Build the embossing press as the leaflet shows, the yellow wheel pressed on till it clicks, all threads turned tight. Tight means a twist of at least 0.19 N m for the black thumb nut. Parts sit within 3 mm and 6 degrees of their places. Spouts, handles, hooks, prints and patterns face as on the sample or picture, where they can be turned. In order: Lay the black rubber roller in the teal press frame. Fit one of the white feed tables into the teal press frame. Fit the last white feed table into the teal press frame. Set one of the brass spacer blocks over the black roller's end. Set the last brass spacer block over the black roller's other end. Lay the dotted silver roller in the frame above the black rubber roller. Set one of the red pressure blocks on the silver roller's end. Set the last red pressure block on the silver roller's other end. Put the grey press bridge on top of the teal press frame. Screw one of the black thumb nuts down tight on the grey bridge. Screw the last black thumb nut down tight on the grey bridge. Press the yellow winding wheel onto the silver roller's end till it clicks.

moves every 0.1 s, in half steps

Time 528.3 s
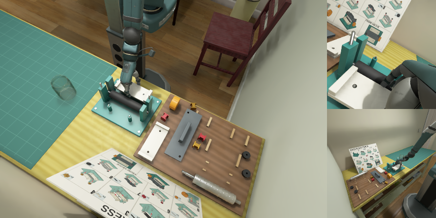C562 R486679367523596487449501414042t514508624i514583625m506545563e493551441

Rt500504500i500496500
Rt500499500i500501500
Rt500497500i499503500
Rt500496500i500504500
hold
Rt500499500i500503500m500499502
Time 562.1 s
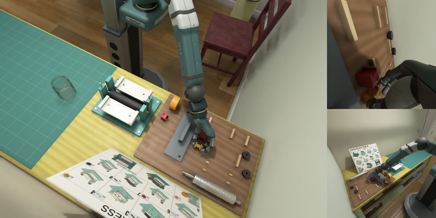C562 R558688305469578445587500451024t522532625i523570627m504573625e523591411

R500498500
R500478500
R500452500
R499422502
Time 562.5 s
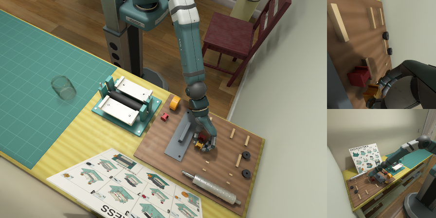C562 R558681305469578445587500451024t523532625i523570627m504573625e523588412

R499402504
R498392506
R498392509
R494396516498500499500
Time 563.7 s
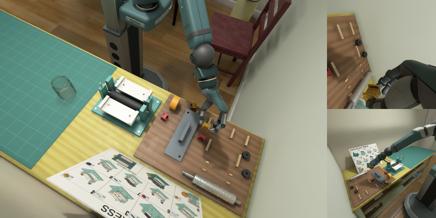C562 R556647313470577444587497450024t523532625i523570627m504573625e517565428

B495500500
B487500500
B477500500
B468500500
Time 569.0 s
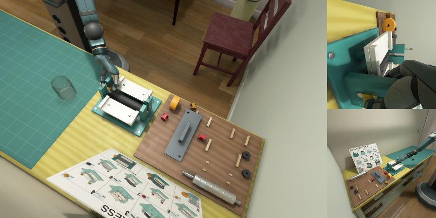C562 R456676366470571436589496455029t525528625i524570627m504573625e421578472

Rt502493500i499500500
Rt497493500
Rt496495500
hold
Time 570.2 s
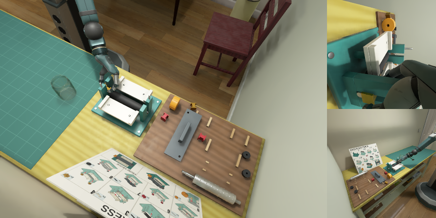C562 R456676366470571436589496455037t524520625i525570627m504573625e421578472

R502446501501500498500i498499500
R504422501503502497500i497499500
R512422505505506491500t499501500i498501499
R522450508511512481500i499502499
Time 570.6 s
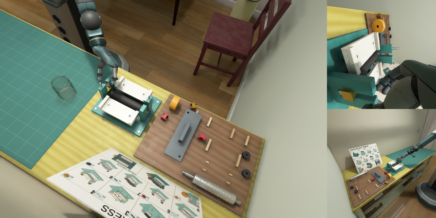C562 R457663367471573438588494453036t524520625i522569627m504573625e419571477

R531480513516516475500t499501500i500503499
R534494513518518473500t499501500
R535496514518518473500
R535498514518518473500
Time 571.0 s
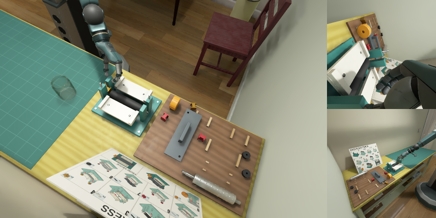C562 R464660370479584450580485442037t523521625i522572626m504573625e420570478

R534500513518518473500t499500500
R534500513518520473500i499500500
R535498514518520473500
R535496514516520475500
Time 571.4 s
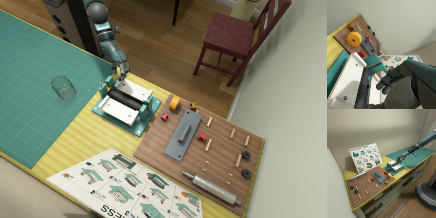C562 R471660373491593464567479429037t522521625i521572626m504573625e422570479

R534498516518520476500
R534498513518520476500
R535500514518520476500
R534500516518522476500
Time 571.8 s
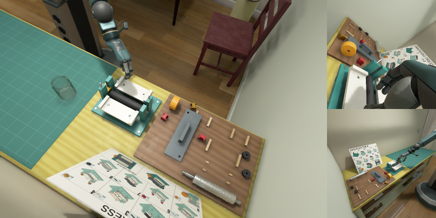C562 R478660376503597476552478417037t522521625i521572626m504573625e424571479

R534500516519522477500
R534498513519522477500
R535500514519522477500
R534502516519522477500
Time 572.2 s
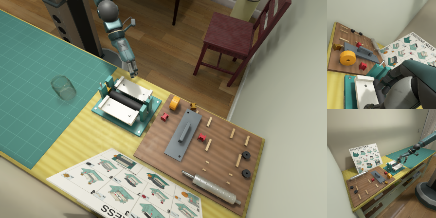C562 R486660380517598489535483408037t522521625i521572626m504573625e427572479

R534500516518522476500
R534500516518522479500
R534500516518522479500
R532500514518522479500
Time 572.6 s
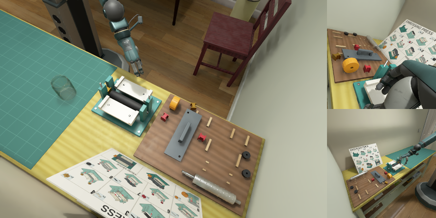C562 R493660383531595498517492402037t522521625i521572626m504573625e429573480

R528500513516520482500
R521500510512516486500
R515502507509510492500
hold
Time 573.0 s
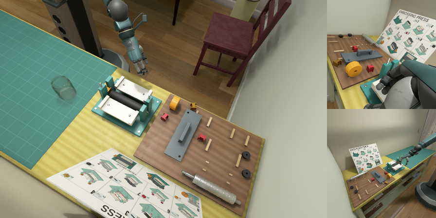C562 R498660386541591502505500400037t522521625i521572626m504573625e431574480

hold
hold
Rt500499500i500503500m500502500
hold
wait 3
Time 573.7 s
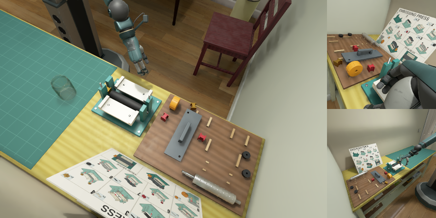C562 R499660386541591502505500400040t522521625i521575626m504575625e431574480

hold
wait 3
B503500500
B512500500
B524500500
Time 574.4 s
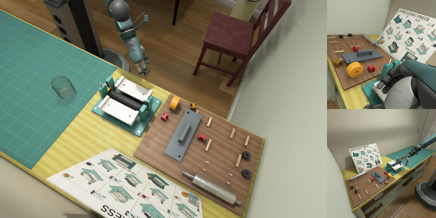C562 R501660385542591502505500400040t522521625i521575626m504575625e432574479

B538500500
B549500500
B557500500
B563500500
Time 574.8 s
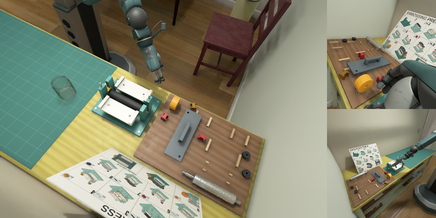C562 R519660375541591502505500400040t522521625i521575626m504575625e449574471

B566500500
B567500500
B563500500
B558500500
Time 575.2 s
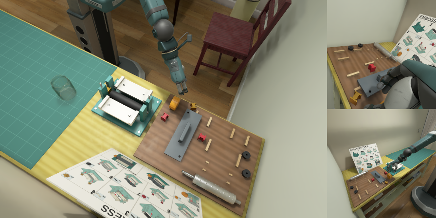C562 R544661362541591502505500400040t522521625i521575626m504575625e473574458

B549500499
B539500499
B527500500
B513500500
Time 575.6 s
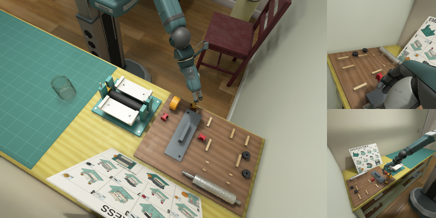C562 R556661355541591502505501400040t522521625i521575626m504575625e488574450

hold
hold
hold
hold
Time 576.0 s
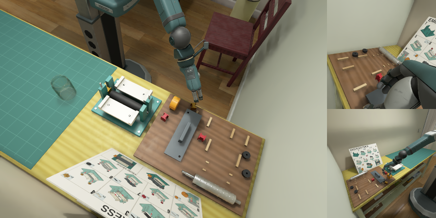C562 R556660355541591502505500400040t522521625i521575626m504575625e488574449

hold
hold
hold
hold
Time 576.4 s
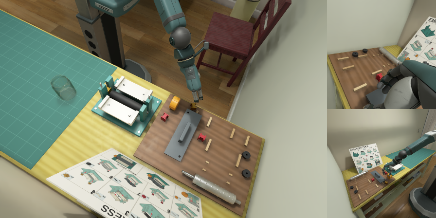C562 R556660355541591502505500400040t522521625i521575626m504575625e488574449

R500516500
R499536502
R497558503
R497570503
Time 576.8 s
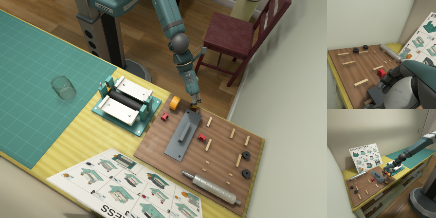C562 R556669355541591502505500400040t522521625i521575626m504575625e489576448

R497576503
R500570500
R500554500
R500538500
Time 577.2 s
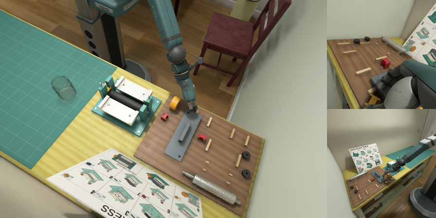C562 R556682355541591502505500400040t522521625i521575626m504575625e492583444

R499520502
hold
hold
hold
R498510499
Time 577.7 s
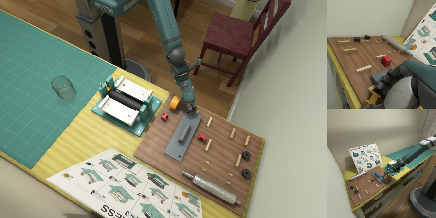C562 R556684355541591502505500400040t522521625i521575626m504575625e492585443

R498522499
R498526499
R500526500
Rm500503501
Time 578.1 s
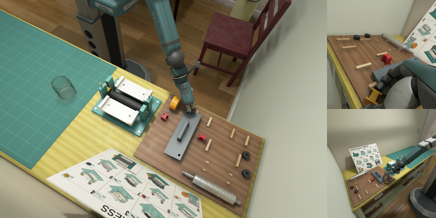C562 R555687355541591501505499400038t522521625i521575626m505572624e493587442

Rm499505502
R502512501m499506502
Rm498507502
R502510501
R502498501m497507502
R502484501
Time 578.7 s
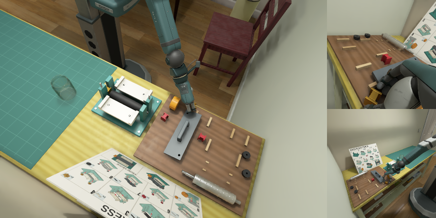C562 R555686355541591502505500400039t522521625i521575626m503574624e492587442

R502474501m498507501
R503472503m501506501
R502484501m502504501
Rm502498500
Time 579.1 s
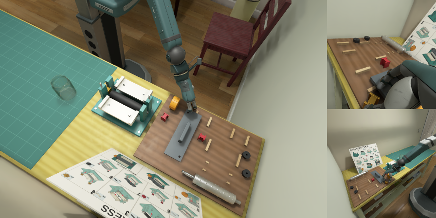C562 R555682355541591502505500400042t522521625i521575626m504580626e492584443

Rm501496500
Rm500496500
Rm500495500
Rm499497501
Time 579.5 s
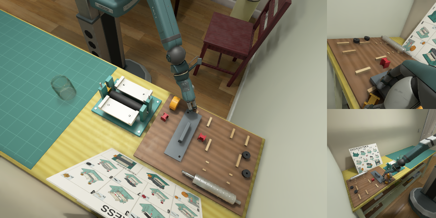C562 R555682355541591502505500400040t522520625i521575626m504575626e492584444

Rm500493498
Rm500493498
Rm501493498
Rm501493498
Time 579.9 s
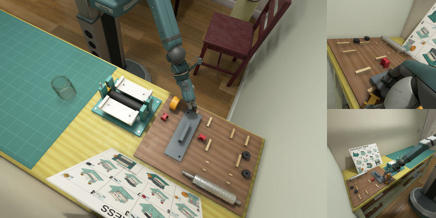C562 R555682355541591502505500400036t522520625i521575626m504567624e492584444

Rm500493497
Rm500493497
Rm500494497
Rm500494497
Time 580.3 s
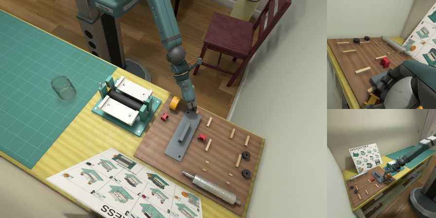C562 R555682355541591502505500400032t522520625i521575626m504558620e492584444

Rm500494497
Rm500494497
Rm500494496
Rt500501500i500499500m500495498
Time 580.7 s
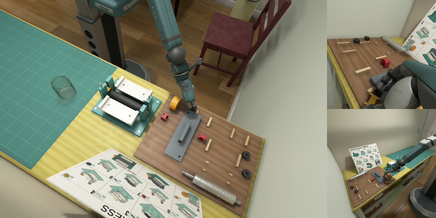C562 R555682355541591502505500400028t522521625i521575626m504551616e492584444

Rm501494496
Rm501495496
Rm500495496
Rm500495496
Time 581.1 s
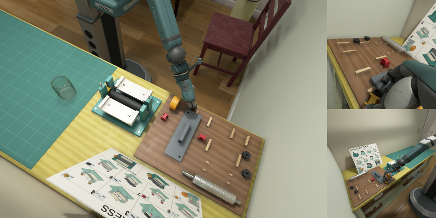C562 R555682355541591502505500400024t522521625i521574626m505545612e492584444

Rm500495496
Rm501495495
Rm500495495
Rm500495495
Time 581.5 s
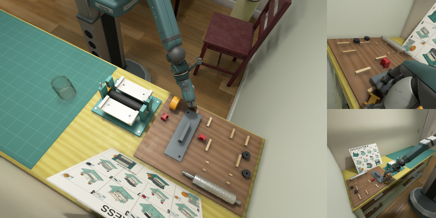C562 R555682355541591502505500400020t522521625i521574626m505538606e492584444

Rm500496495
Rm500496495
Rm500496495
Rm500496495
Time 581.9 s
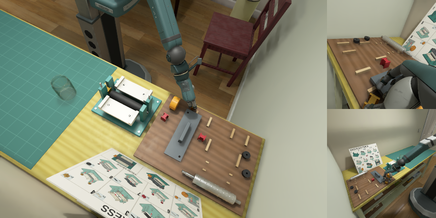C562 R555682355541591502505500400018t522521625i521574626m505533599e492584444

R500502500m500496495
R500514503m500497495
R500528506m500498496
R500534503m500499497
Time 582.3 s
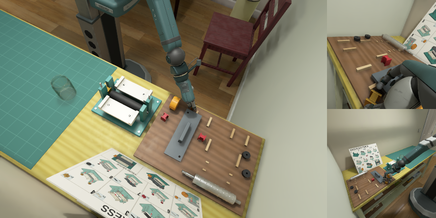C562 R555686356541591502505500400016t522521625i521574626m505530594e492585443

R500528500m500500497
R500516500
Rm500500498
Rm500500498
Rm500500498
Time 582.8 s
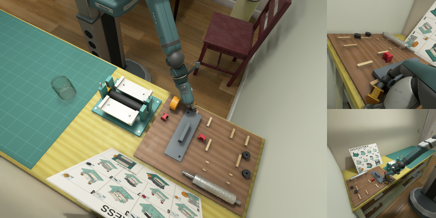C562 R556689356541591502505500400016t522521625i521574626m505530590e493587442

Rt500508500i501495500m500503505
Rt499507500i502497501m500503505
Rt499507500i501496500m500503505
Rt500507500i501495500m500503505
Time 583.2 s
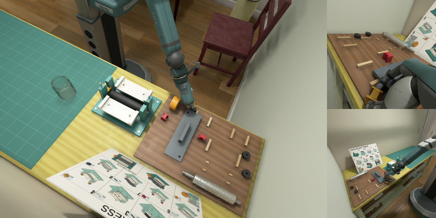C562 R555689356541591502505500400008t521529625i522571626m505533595e493587442

Ri500494500m500503505
Rt500506499i500495499
Rt501508499i500493499m500501503
Rt501508498
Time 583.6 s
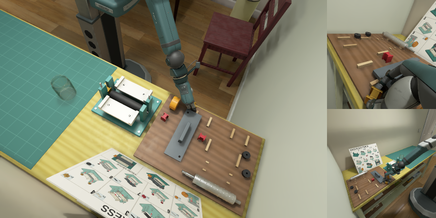C562 R556688356541591502505500400006t521531625i523569627m505535600e493587442

Rt502509498
Rt502508498
hold
hold
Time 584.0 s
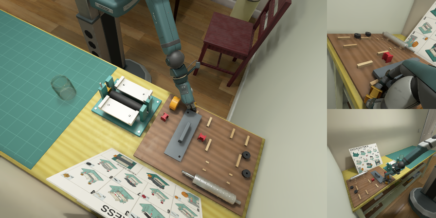C562 R555688356541591502505500400006t522532625i524570627m505535601e493587442

R500500500499494504500
R501502498498490511500
R503500497497482516500
R504500498497476521500
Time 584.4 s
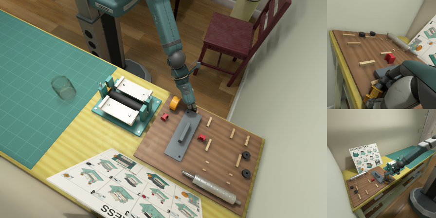C562 R555688355533594504514499401006t523532625i524570627m505535601e493588442

R504500498495472525500
R504498498495472525500
R504498498493470523500
R504500498492470522500
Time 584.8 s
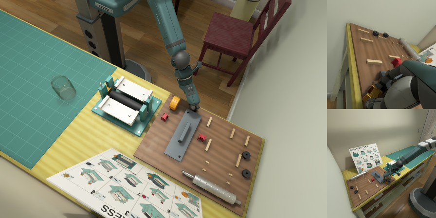C562 R556688355515599505535499406006t523532625i524570627m505535601e494590441

R504500498492470522500
R504500498490470521500
R504500501489470519500
R504500501489470519500
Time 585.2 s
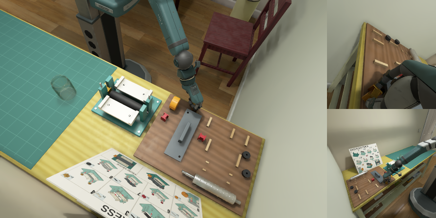C562 R556688355500600500554499416006t523532625i524570627m505535601e495591441

R504500501487470518500
R503500500487470518500
R502500501486470517500
R502500501483470517500
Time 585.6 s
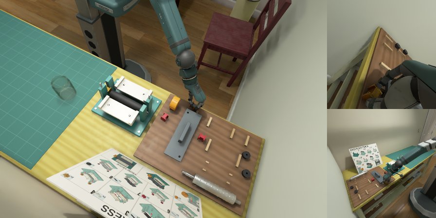C562 R556688354489599489571500430006t523532625i523570627m505535601e496591442

R503500503481470516500
R503500503481470516500
R500500503481472516500
R500500503480472514500
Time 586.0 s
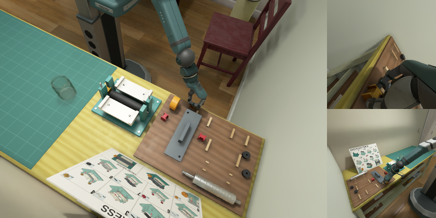C562 R556687354483595472584500447006t523532625i523570627m505535601e497590443

R500500503478472513500
R500500506477474512500
R500500506475474510500
R499502504472476511500
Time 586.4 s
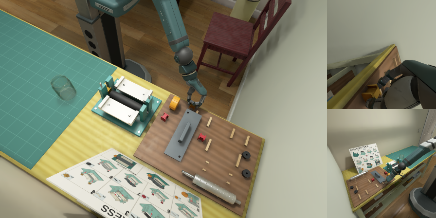C562 R556687354482586453593500464006t523532625i523570627m505535601e497588444

R497502503471476509500
R496504505471478509500
R496502505472480508500
R496502505472484508500
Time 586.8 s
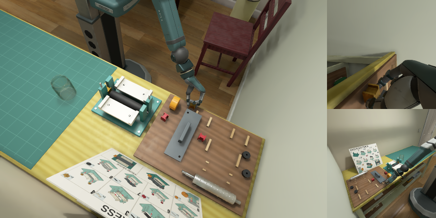C562 R556687355485574434598500478006t523532625i523570627m505535601e497586445

R497502503478488505500
R499502502483492504500
R499502502490496502500
hold
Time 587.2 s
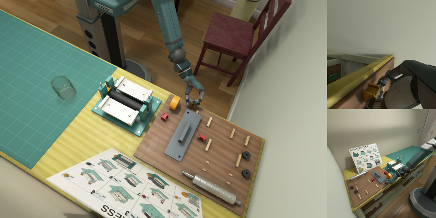C562 R555687355488566426599500484006t523532625i523570627m505535601e497586446

R500500500500500500500
hold
Rt497502499m500504505
hold
Rm500504505
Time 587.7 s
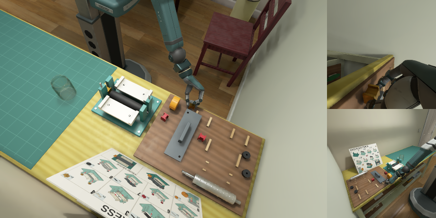C562 R555687355488566426599500484009t521530625i523568627m505539605e497586446

Rt500505499m500505505
Rt502508498m499505505
Rt502511498m499505504
Rm499505504
